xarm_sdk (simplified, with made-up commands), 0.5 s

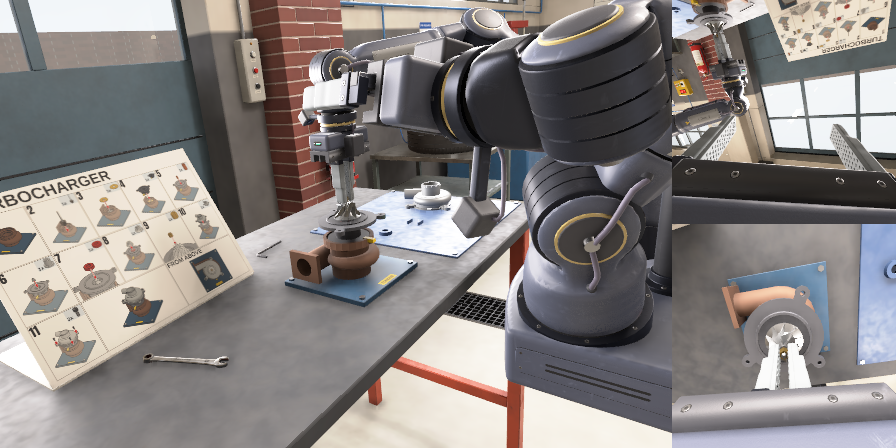R 481 99 162, 0 0 -100, -8 -100 0, 9. L 213 386 351, 94 -34 -7, 35 90 27, 110. Base. Camera -55 775 394, 61 -73 -32, -78 -61 -10
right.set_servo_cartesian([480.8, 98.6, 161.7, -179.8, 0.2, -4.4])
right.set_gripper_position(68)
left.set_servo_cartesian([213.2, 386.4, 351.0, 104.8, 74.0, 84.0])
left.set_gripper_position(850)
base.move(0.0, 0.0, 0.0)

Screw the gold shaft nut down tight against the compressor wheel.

right.set_servo_cartesian([481.2, 98.2, 161.9, -180.2, 0.2, -73.0])
right.set_gripper_position(0)
left.set_servo_cartesian([213.1, 386.4, 351.0, 104.6, 73.9, 83.9])
base.move(-0.1, -0.1, 0.0)
